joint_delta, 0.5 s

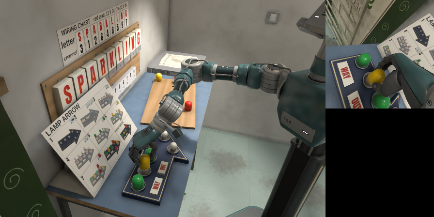R joints 79 53 -85 103 51 -67 59, 607 -194 94, 1 1 -100, 100 -5 0, 33, tips 16 23 124, 24 71 125, 7 71 125, -10 43 56, -22 42 51. Torso joints 701. Base. Camera 840 417 758, -37 -75 -55, -90 43 3

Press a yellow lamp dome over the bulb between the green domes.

R456493491482456538517485t504540483i497478493m499478491r500499501l500500500 B500500500
